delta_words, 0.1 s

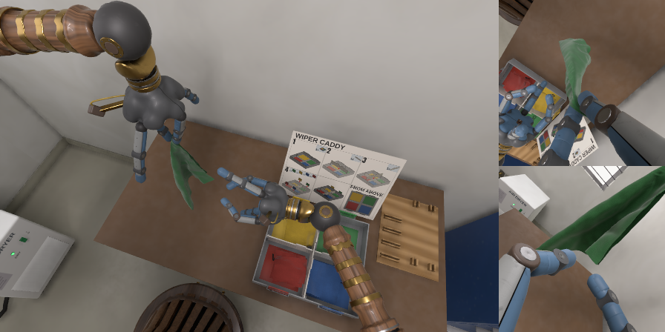R -58 743 306, -94 17 30, 30 0 95, 28, tips 0 -24 179, 143 0 160, 0 24 179, -146 0 157. L -195 543 378, 0 100 1, -92 -1 40, 0, tips 0 7 182, 125 0 172, -3 -12 184, -127 0 172. Base. Camera 1090, 0 88 48, 100 0 0

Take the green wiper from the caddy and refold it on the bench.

R left 11 up 2 away 1 tipright 1 close 1t500500500i504500496m500500500r500500499 L right 1 cw 8t500490495i500500500m502516492r501500500 B500500500
